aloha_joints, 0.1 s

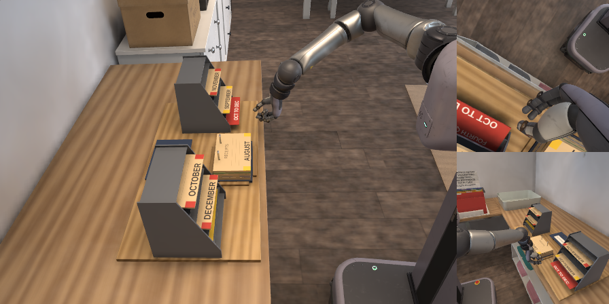R joints 93 68 65 106 63 55 62, 526 -304 847, 84 -21 -50, -49 12 -87, 10, tips 13 28 104, 20 51 106, 5 51 105, -9 34 55. Torso joints 765. Base. Camera 433 758 1561, 15 -76 -64, -99 -14 -6
[1.618, 1.193, 1.133, 1.842, 1.095, 0.967, 1.090, 0.13, 0.013, 0.028, 0.104, 0.020, 0.051, 0.106, 0.005, 0.051, 0.105, -0.009, 0.034, 0.055, 0.765, 0.000, 0.000, 0.000]

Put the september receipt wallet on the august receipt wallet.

[1.616, 1.206, 1.135, 1.589, 1.335, 0.818, 0.600, 0.13, 0.013, 0.028, 0.104, 0.020, 0.051, 0.106, 0.006, 0.051, 0.106, -0.009, 0.034, 0.056, 0.765, 0.000, 0.000, 0.000]
